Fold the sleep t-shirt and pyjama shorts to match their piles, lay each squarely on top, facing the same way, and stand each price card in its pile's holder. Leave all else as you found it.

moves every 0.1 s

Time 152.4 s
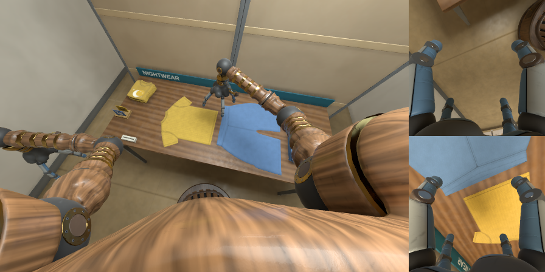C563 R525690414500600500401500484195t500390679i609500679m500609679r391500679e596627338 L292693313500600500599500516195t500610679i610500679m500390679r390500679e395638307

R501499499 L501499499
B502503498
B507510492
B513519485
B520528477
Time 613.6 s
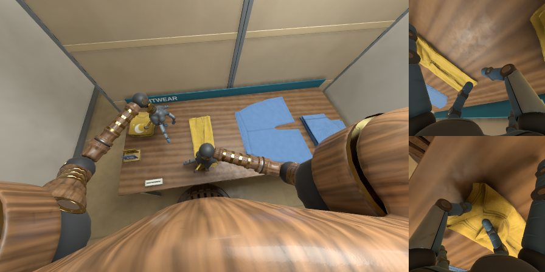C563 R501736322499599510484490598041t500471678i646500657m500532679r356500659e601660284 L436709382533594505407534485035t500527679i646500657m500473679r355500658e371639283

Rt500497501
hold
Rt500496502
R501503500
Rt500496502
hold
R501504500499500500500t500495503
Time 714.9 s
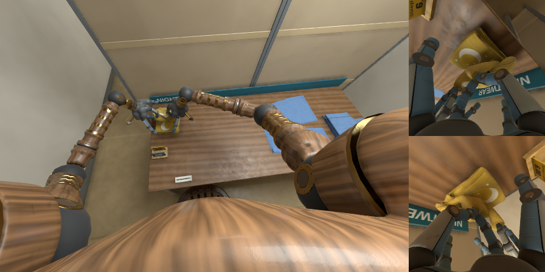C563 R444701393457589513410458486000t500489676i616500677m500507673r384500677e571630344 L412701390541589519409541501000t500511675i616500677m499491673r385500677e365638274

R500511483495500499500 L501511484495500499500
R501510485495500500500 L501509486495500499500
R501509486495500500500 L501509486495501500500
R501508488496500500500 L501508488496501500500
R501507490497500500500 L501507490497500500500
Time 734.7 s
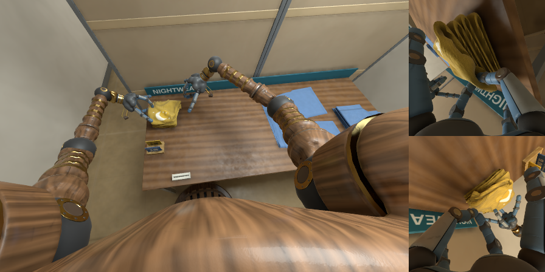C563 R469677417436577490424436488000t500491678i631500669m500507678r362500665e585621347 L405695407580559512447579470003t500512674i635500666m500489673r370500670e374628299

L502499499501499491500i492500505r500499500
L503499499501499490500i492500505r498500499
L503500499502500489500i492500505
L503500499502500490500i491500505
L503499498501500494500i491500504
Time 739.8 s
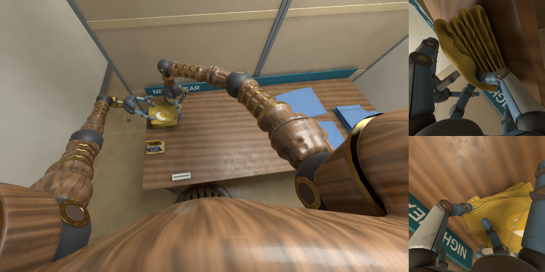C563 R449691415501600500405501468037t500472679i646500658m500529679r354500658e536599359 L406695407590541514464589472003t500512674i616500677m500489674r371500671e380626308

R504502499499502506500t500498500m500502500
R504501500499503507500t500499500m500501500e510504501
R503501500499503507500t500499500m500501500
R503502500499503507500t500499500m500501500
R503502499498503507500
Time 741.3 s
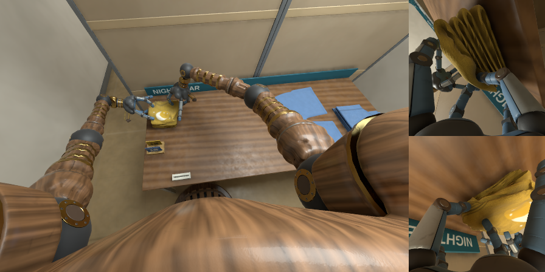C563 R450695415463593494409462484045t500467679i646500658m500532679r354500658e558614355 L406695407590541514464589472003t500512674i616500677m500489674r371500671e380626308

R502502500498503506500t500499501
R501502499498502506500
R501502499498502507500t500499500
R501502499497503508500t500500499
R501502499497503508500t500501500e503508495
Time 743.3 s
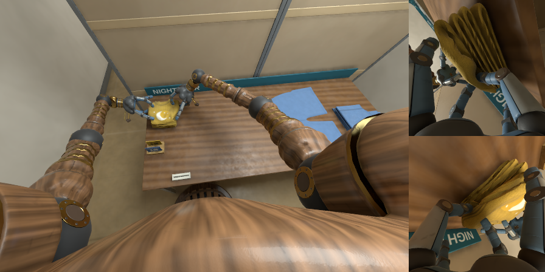C563 R449697415440579490421439497034t500473678i634500667m500526677r366500667e564624349 L406695408590541514464589472003t500512674i616500677m500489674r371500671e380626308

R499500498499501504500t500499501i512500490m500501501r488500490 L503499498
R499500498498501504500t500505498i503500497m500493497r497500497 L503499498500500501500
R499499498498501504500t500513494i498500502m500482491r500499500 L503498499
R498499498498501504500t500521488i492500506m500470482r503500502
R498498498498502504500t500524485m500468478r506500505 L504499498
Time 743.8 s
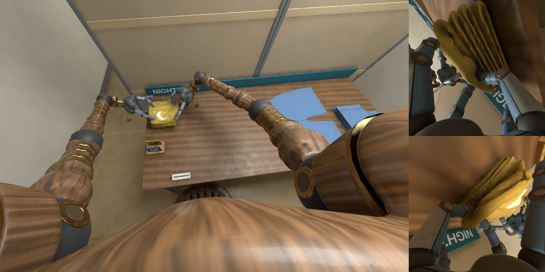C563 R448696415434574489425434500015t500481674i642500661m500515673r361500663e564626347 L406695408590541514463589472003t500511674i616500677m500489674r371500671e380626308

R499498498499502504500i492500506m500474482r507500505
R499499498499501505500t500516491i492500506m499477484r505500503 L503498498
R500499499498501505500i492500505r504500503
R499498499498501504500i492500505r506500504 L503499499500500501500
R499499498498501504500t500516490i492500505m499475483r507500504
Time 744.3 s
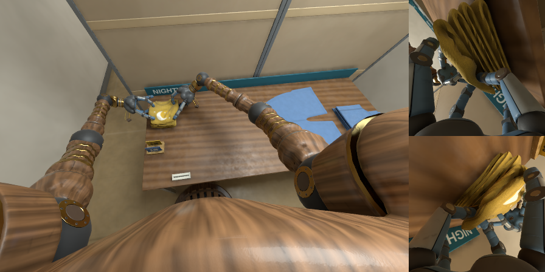C563 R446695415428569489430428504009t500484673i629500670m501513672r369500670e565629345 L407695408590542514463589472003t500511674i616500677m500489674r371500671e380626307

R499499498498501505500i492500505r503500502
R498499498498501505500t500516490i491500505r502500501 L503499498
R498499498498501505500t500517490m499474482r503500501
R498498498499501505500r502500501 L503499499
R499499499499501505500t500517489i497500501m499474481r503500501 L503499499
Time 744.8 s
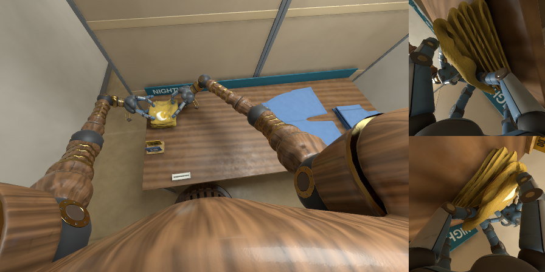C563 R445695415422562488437423508009t500485674i619500676m501514673r377500674e564632343 L407695408590542514463588472003t500511674i616500677m500489674r371500671e380626307

R500499499498501506500i497500501m499473480r504500502 L504499499500500501500
R500499498498501506500t500517489
R500499498498501506500r504500502
R500499499498501506500r503500501 L504499499
R500499499498501506500r503500501
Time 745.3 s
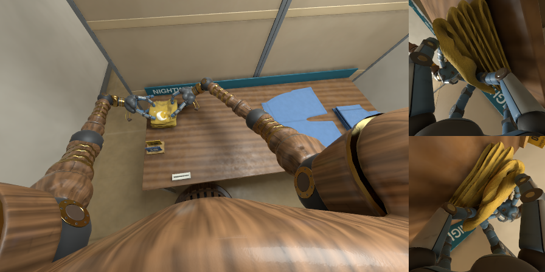C563 R444694415416553487446417512008t500485673i616500677m501514673r381500676e563635340 L408695409589543514462588472003t500511674i616500677m500489674r371500671e380627307

R501499499498501506500t500517489r503500501
R501498499498501504500 L503499498
R501499499499500502500
R501499499
hold
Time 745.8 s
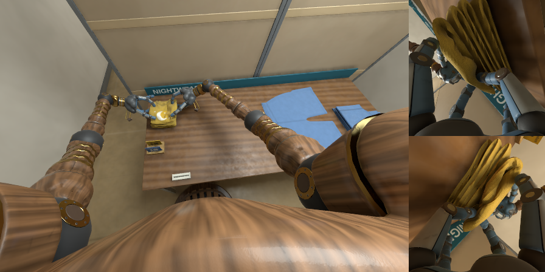C563 R444694415413547486451414515008t500486673i616500677m501514673r384500677e561637339 L408695409589543514462588472003t500511674i616500677m500489674r371500671e380627307

L503499498499500501500
R502498499501500496500e500492508 L502498498499500506500e494498497
R502498499502499490500 L501497498498501512500
R502497499502499488500 L501497498498501515500
R502497499502499488500 L501497498498501516500
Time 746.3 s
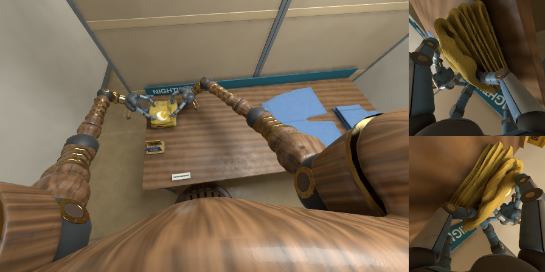C563 R444694415419557486441420513008t500485674i616500677m501514673r384500677e563633342 L408695409582557512448580470003t500512674i616500677m500489674r371500671e375628302

R503498499502498489500 L501497498498501515500
R502498499502498489500 L500497499498502513500
R502498499502498489500t500518488m499473480 L500498499498502512500t500482488
R502498499502498490500 L500498499498502512500t500483489m500526481e495488507
R502498500502498490500 L500498499498502512500t500486491m500522485
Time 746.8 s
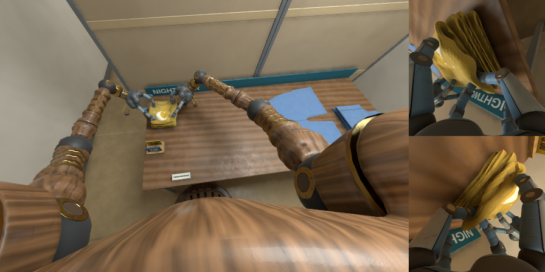C563 R446694415433573486426433508008t500485674i616500677m501513673r384500677e563626348 L407695408565576507429563469003t500512675i616500677m500490674r371500671e370625300

R502499500501497490500 L500498499499502511500t500487492m500520486
R502499499501497491500 L501499499499503509500t500490494i505500498m500516490r497500498
R502499499501498491500t500518488m499475482 L500499499498503508500t500499499i515500492m500503498r494500496
R502499499501498492500t500517489m499477484e487484510 L500499499498502508500t500507503i523500487m500491504r487500489
R502499499501498492500t500515491i499500500m499479486 L500500499499502508500t500508503m500489505
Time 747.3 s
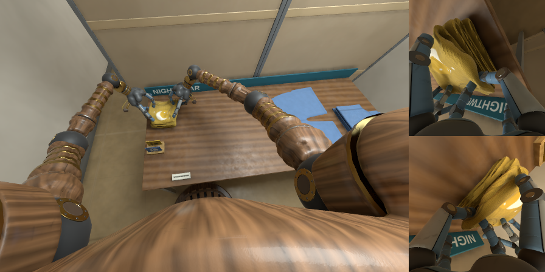C563 R446695415447584485415447503008t500484675i616500677m501512673r384500677e558618353 L405695408551586502418549471008t500515676i629500670m500488675r366500668e369621302

R503500499501497492500t500511493m499484490 L500500499499503507500t500510503i516500488m500487505r490500492
R503500500501497492500t500510494m499487492 L500500499498503507500t500510504i508500493m500490504
R502499500501497492500t500507496i506500497m499491495r495500498 L500500499498502507500t500507502m500490502r492500493
R503499500501498493500t500499500i519500490m499502501r483500491 L501499499498502506500t500501500i505500496
R502500498501498493500t500493502i528500483m499511505r478500487 L501499499498503506500t500500499m501493501
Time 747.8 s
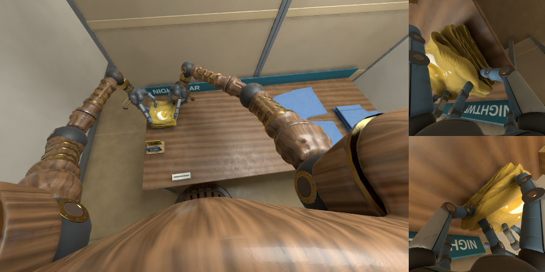C563 R448695415460591484409460498011t500482676i621500674m501513673r378500675e552612356 L404696408540592497411537473033t500526679i643500661m500473679r357500660e370617306

R503499499501497493500t500493503i521500486m499512506r481500488 L501499499499503506500t500501500m501494501r496500496
R502499499500497494500t500492503i514500489m500514506r485500489 L500499499499503506500t500502500r496500496
R502500499500497494500i507500494m500511504r490500492 L500500499498503506500t500503500m500496500
R502499499501497494500t500497500m500510502 L500500499498502506500r496500496
R502499499500497494500t500500499 L500500499498502505500t500503500m500497500r497500497
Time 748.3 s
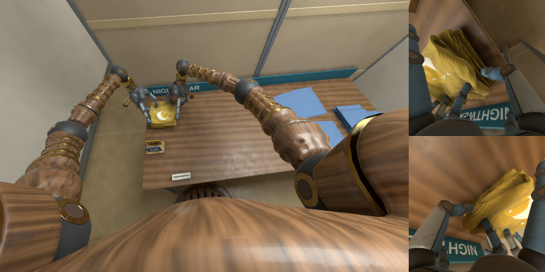C563 R449695416472595483405471493038t500472679i646500658m500529680r355500659e544607357 L403696408529595492406527477041t500528679i646500657m500468679r357500660e371614310

R503500499500498495500t500498499m500507500 L500499499499503505500
R502499499500498495500t500498500m500505500 L500500499499503505500t500503500m500498500
R503499499500497495500t500497500m500505500 L500501498498503505500r497500497
R502499499500497496500m500502500 L500501498498503504500m500500499
R502500499500498497500 L500501499499502503500m500501500
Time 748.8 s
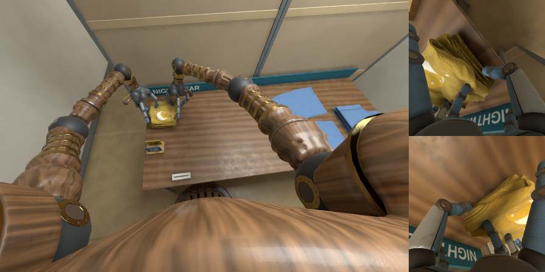C563 R450696416482597482403480488046t500470679i646500657m499536679r354500658e537604358 L403696408521597488403519482047t500531679i646500657m500465679r358500662e373611313

Rt500503499i499500501m501496498 Lm500502500r497500497e505494508
Rt500508497i495500505m501487495r503500503 Lm500503500
Rt500514494i493500506m501478491r507500506 Lm500504500r497500497
Rt500515492i492500506m500476488r508500507 Lm500505500r497500497
Rt500509496i492500506m500485493r508500506 L501501498r497500497
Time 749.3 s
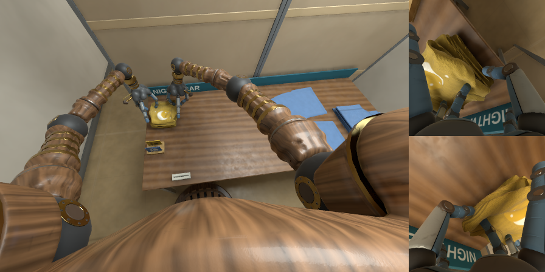C563 R450696416483597481403481487017t500482673i639500663m500519673r359500662e536603358 L402696408520597488403518483047t500531679i646500657m500465679r360500663e373610314

Rt500500501i492500506m500498500r508500506 Lm500506499r494500494
R502496499t500495504i492500505m500505504r508500506 L500500498
R502492499t500495504i492500505m500506504r508500505 L500496497m500506498
R502488499t500496503i492500505m500505504 L500492497m500506498
R501486498i493500504m500503502r501500500 L501489498
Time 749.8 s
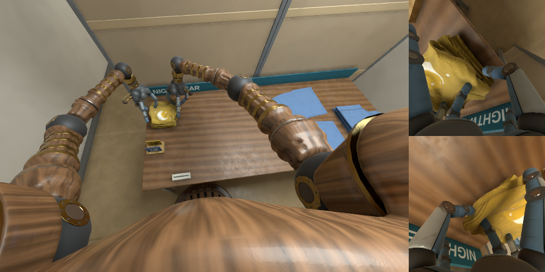C563 R450693416483597482403481487023t500479676i628500671m500522676r372500671e537603358 L402694408520597488403518483042t500531679i646500657m500470679r360500663e372610313

R501483498i499500501m500502502r500500499 L501485499m500503499
R501482498500500501500t500499501i505500497m500502501r497500498 L501483499m500499500
R504482498501500504500t500499501i507500495r497500498e512494505 L500481498501500499500t500499500m500499501
R507482497502501507500t500496501i511500492m500503501r491500494 L500481496503500496500m500498501
R510481494502501509500t500495501i514500490m500503501r487500490 L497481493505499494500t500498499i499500501m500501499
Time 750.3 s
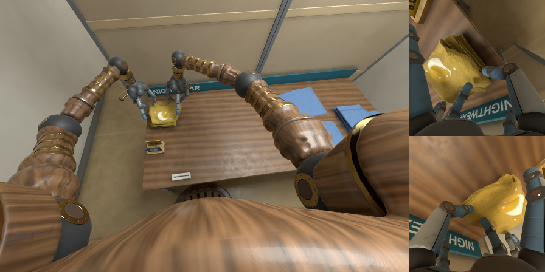C563 R451684415478596484404476488029t500477678i631500668m500525678r368500668e547600360 L402685407522597490404520483041t500531679i646500657m500470679r360500663e368608311

R514482491502500510500t500495501i515500489m500503501r487500490 L493482489505499493500t500491496i496500503m500512495r496500497
R518483489503501511500t500499501i509500493m500501501r490500492 L489483485505499493500t500499500i499500500m500500501r494500495
R521485488503501510500i504500496r495500496 L488485482506499493500t500493497i497500502m500510496r496500497
R522489486502500509500t500502499i501500499m500498499 L488487481505500493500t500503502i503500498m500496503r497500497e485508474
R522492487501500509500t500508496i497500503m500490495r504500503 L487490481504500494500t500499500i502500499m500503499e487506477
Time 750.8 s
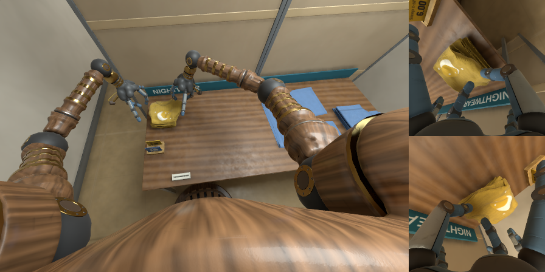C563 R460676410461592490409460487034t500474679i645500658m500527679r354500658e573608357 L396677400534594501407534484027t500524676i644500659m500478676r356500659e357613295

R520495488501500507500t500502499i501500500m500499499r499500500 L488494483503500495500t500493497i495500504m500511495r503500502e491507479
R517497490501500506500t500505498i498500502m500494497r502500502 L490496485503500496500t500499501i499500500m500499501r499500499e494507483
R515498491500500505500t500509496i496500503m500488494r505500505 L492496487502500497500t500497499i499500500m500505498r501500501
R513499493500500503500t500515492i493500506m500478488r508500506 L493497489501500497500t500505503i506500494m500492504r497500498
R509500494500500502500t500511494i492500507m500483491r508500506 L496498493501500498500t500498499i506500495m500503499r499500500
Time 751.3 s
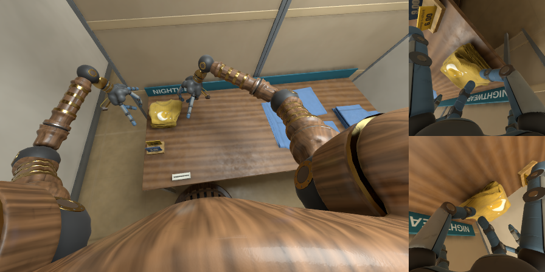C563 R468674405451587492414451486006t500486673i639500664m500512671r360500663e587615350 L391675393541591506410542486023t500523677i639500664m500481676r355500659e353617284

Rt500489506i505500496m500513508r494500495 Lt500491496i502500498m500513494r506500505
Rt500485508i506500495 L501499499t500500501i506500495m500499500r500500499
Ri508500493 L501499499t500504503m500492504
Ri506500495
Rt500500499
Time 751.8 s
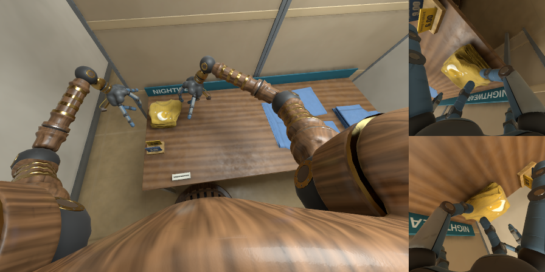C563 R469674405451587492414450486029t500475679i643500660m500524678r354500658e588616349 L390675392542591506410542486027t500524679i645500658m500477678r360500663e352617283

Lm500498501
Rt500500499 L500499500r494500495
Rt500499501
Lr497500497
Lr497500497
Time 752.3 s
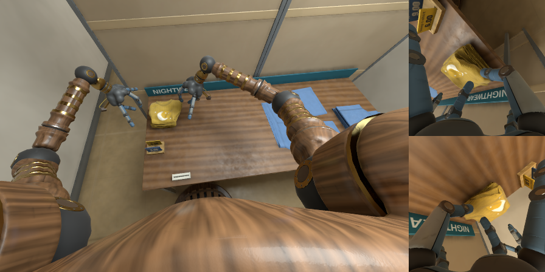C563 R469674405451587492414450486030t500475679i646500658m500524679r354500658e588616349 L390675392542591506410542486030t500525679i646500658m500475679r355500659e352617283

hold
Lr498500498
R501500501500500501500
R500501503500500502500t500498500m500502500
R499503505500500502500
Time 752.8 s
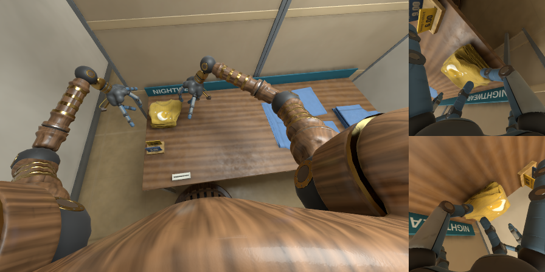C563 R468675406450586492415449486030t500475679i646500658m500525679r354500658e588616349 L390675392542591506410542486030t500525679i646500658m500475679r354500657e352617283

R498504507500500503500t500498500m500503500
R497505510499500504500t500498500m500503500
R497505512499500504500t500498500m500503500
R497506513500500504500t500497500m500503500e490501502
R497506512500501505500e490502502
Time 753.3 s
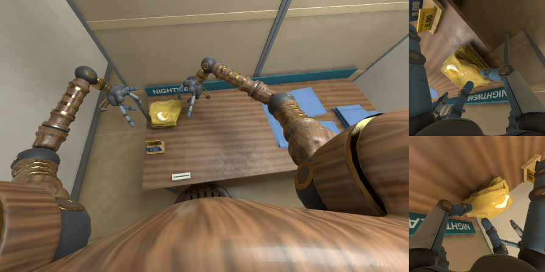C563 R466678412444582490419443487038t500471679i646500658m500529679r354500658e584618349 L390675392542591506410542486030t500525679i646500658m500475679r354500657e352617283

R498505510500501504500t500497500m500503500
R498504508500500503500
R498503506500500503500t500498500
R499502504
hold
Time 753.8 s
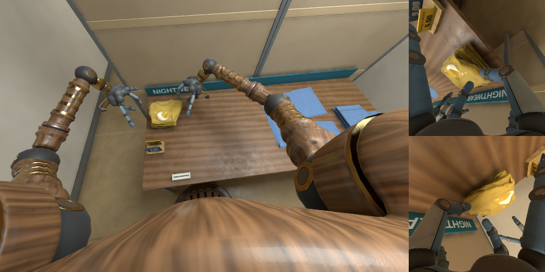C563 R464681416440579490422439488044t500468679i646500658m500532679r354500658e581619349 L390675392542591506410542486030t500525679i646500658m500475679r354500657e353617283

hold
hold
R499500498500501500500m500501500
R497501497499501499500t500498500m500502500
R495502496499502498500
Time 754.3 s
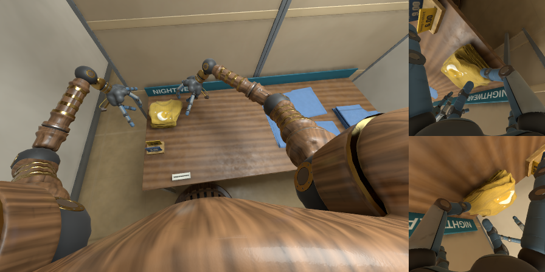C563 R463681416440579490421439489045t500467679i646500658m500532679r354500658e580620349 L390675392542591506410542486030t500525679i646500658m500475679r354500657e352617283

R494502495499503498500t500498500m500503500
R492504494499503498500t500498500m500503500
R491507494498503497500t500498500
R490510494498504496500t500496500m500504500
R490511494498505495500t500497500m500503500
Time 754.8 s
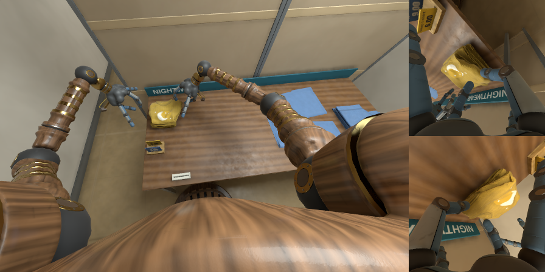C563 R458685414444582491418443496053t500464679i646500658m500536679r354500658e576620350 L390675392542591506410542486030t500525679i646500658m500475679r354500657e352617283

R490512494497505495500t500496500m500504500
R492513495497505495500e484496505
R494514496499503496500t500496500m500505500e486497504
R496512498500501497500t500498500m500503500
R497511498t500496500m500504500
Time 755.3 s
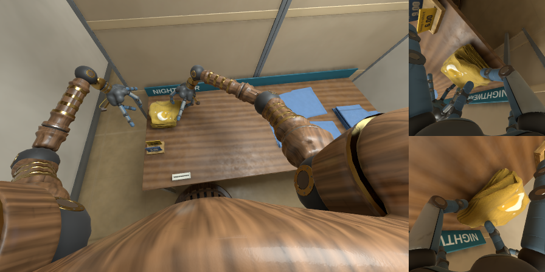C563 R454693412450586491413451503064t500458679i646500658m500542679r354500658e570619352 L390675392542591506410542486030t500525679i646500658m500475679r354500657e353617283

R498510498501500499500
R499508499t500497500m500503500
R499506499500501499500
hold
R501500498
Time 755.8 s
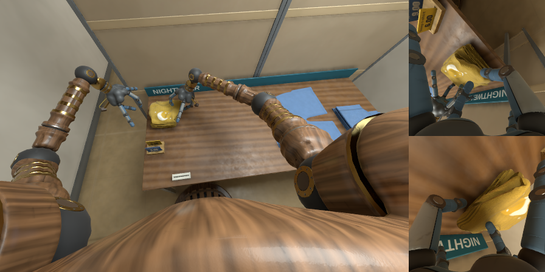C563 R453697412452587492412452504071t500455679i646500658m500545679r354500658e567620351 L390675392542591506410542486030t500525679i646500658m500475679r354500657e353617283

R502499499
hold
Rt500502500m500498500
R500500499500500503500t500505499i499500501m500494499r501500500
R500501499500500505500t500502500i500500499m500498500r500500499
R500501499499500506500t500504499i499500500m500495499r500500499
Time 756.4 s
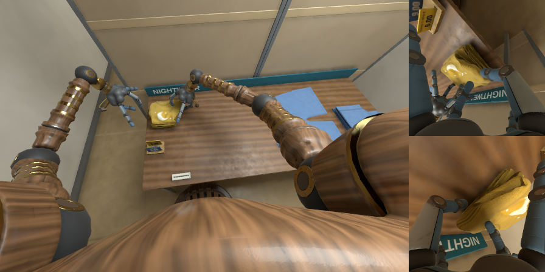C563 R453698412449586492414449504064t500458679i645500658m500542678r356500659e568622350 L390675392542591506410542486030t500525679i646500658m500475679r354500657e353617283

R499500499499500506500t500510496i496500503m500486495r505500504
R499500498499500506500t500502500i501500499m500498500r499500500
R499500498499501505500t500507498i498500502m500490497r501500502
R500500499499501505500t500496502i503500498m500505503r497500498
R500500499499500505500t500503499i500500501m500494498r501500500
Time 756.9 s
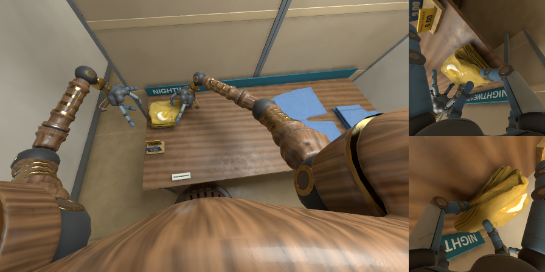C563 R451698412440580490420441506048t500465677i644500659m500533676r355500659e569626347 L390675392542591506410542486030t500525679i646500658m500475679r354500657e353617283

R500500499499500504500t500512495i494500505m500482492r503500503
R499499499499500504500t500523489m500467482r507500506
R499499498500500503500t500522488i492500506m500470482r508500506
R499498498500501502500t500515493i492500506m500480489r508500506
R499498498500501502500t500507498i492500506m500491497r508500506
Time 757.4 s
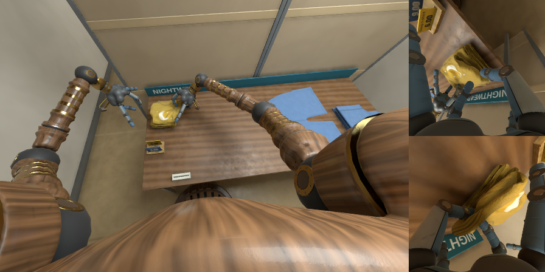C563 R450698411435576490424436507009t500482669i636500665m501511666r364500666e569628345 L390675392542591506410542486030t500525679i646500658m500475679r354500657e353617283

R498498498499500502500i492500505r508500505
R498497498t500508498i492500505m499491498r508500505
R499497499500500501500i493500504m499493499r506500504
R499498499500500502500t500506499i501500500m499499503r498500499
R499498498t500498503i512500492m500508506r488500492
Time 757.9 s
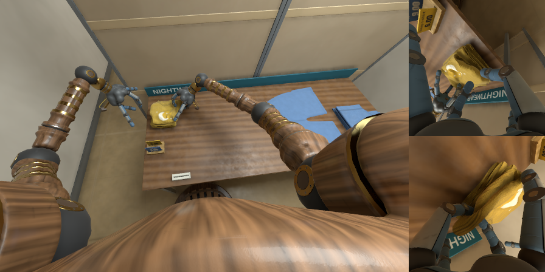C563 R449697411433574489426434508009t500482674i626500672m500511670r372500671e568629345 L390675392542591506410542486030t500525679i646500658m500475679r354500657e353617283

R498498498500501501500t500492505i516500489m500516508r487500490
R498497499500501501500t500496503i513500490m500513507r488500491
R499497499t500495502i510500492m500512506r490500492e496496503
R499497499499500501500t500499500m500503502e496496504
R498497498t500498501m500499500e495498502
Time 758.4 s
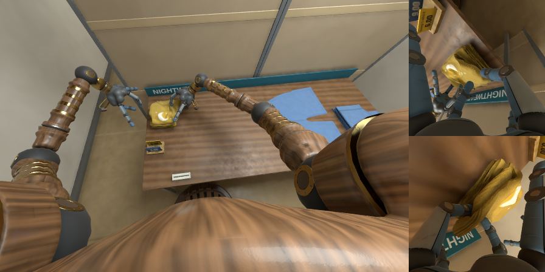C563 R447696411432572489427433509032t500475678i643500660m500527680r355500659e568628345 L390675392542591506410542486030t500525679i646500658m500475679r354500657e353617283

R498497498500500501500t500501501m500496499
R498497499500500502500t500508497i500500499m500486494r501500500
R499497499t500518490i496500503m500474485r504500503
R499497498499501503500t500526484i493500506m500464475r507500505
R498497498499501504500i493500505r506500505
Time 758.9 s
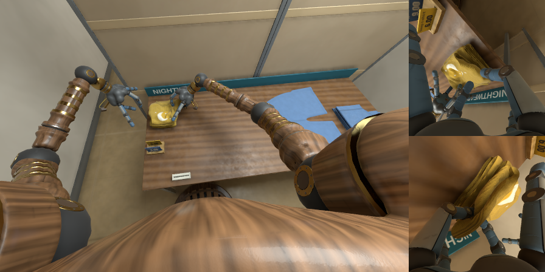C563 R446695411430570489429430510007t500485674i638500665m500512673r363500665e568629344 L390675392542591506410542486030t500525679i646500658m500475679r354500657e353617283

R498498498499500504500i494500504r505500503
R499497499499500504500i495500504r503500502
R499497498499500505500i492500505r503500502
R498497498499500506500i492500505r507500504
R498498499499501506500i495500503r506500503
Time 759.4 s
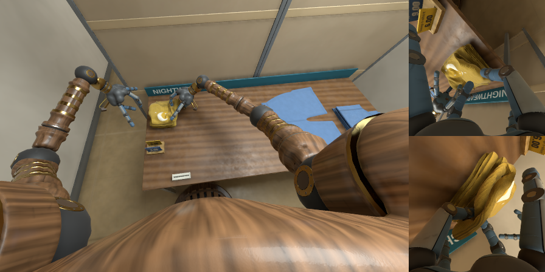C563 R444693410424564487435425511006t500486674i627500672m501512673r371500671e567632342 L390675392542591506410542486030t500525679i646500658m500475679r354500657e353617283

R499498498499501506500i495500503
R499499498499500506500i496500502r505500503
R499498499499500506500r507500503
R499499498499500507500t500517489i498500501
R499499498499500507500i497500501
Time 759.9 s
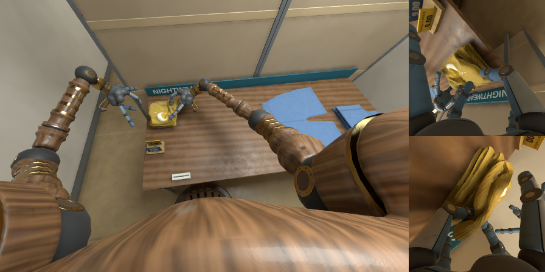C563 R442693410417554487444418514006t500486673i622500675m501512673r381500676e566636339 L390675392542591506410542486030t500525679i646500658m500475679r354500657e353617283

R499499498499500506500m499473480r503500501
R499498499499501506500
Rt500517489i497500501
Ri496500501
Ri497500501m500472479
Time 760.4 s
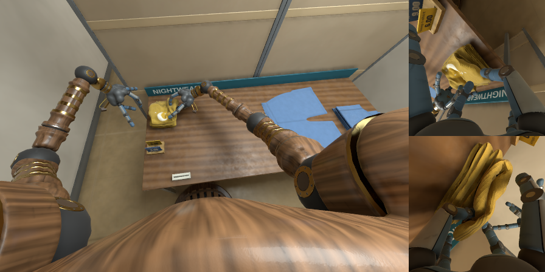C563 R441693410413548486451414515006t500487673i616500677m500513674r384500677e564638337 L390675392542591506410542486030t500525679i646500658m500475679r354500657e353617283

hold
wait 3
R501498499500499502500
R500497498500499504500t500515490m499474481
R500497498t500511494m499480487r501500501
R500497499t500509495m500483489
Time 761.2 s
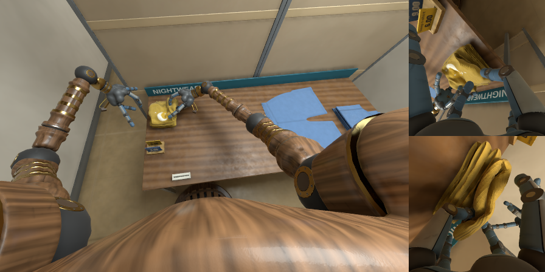C563 R441692410412545486453413515007t500486674i615500677m500513674r384500677e564639337 L390675392542591506410542486030t500525679i646500658m500475679r354500657e353617283

R500496499500500500500t500505497i508500497m500489493r493500497
R500497499500499499500t500496502i517500491m500502500r483500491
R501498499500499498500t500488504i522500487m499512504r477500486
R501498499500500498500t500489505i517500489m499512505r479500486
R500497498500500497500t500487503i515500488m499515504r485500489
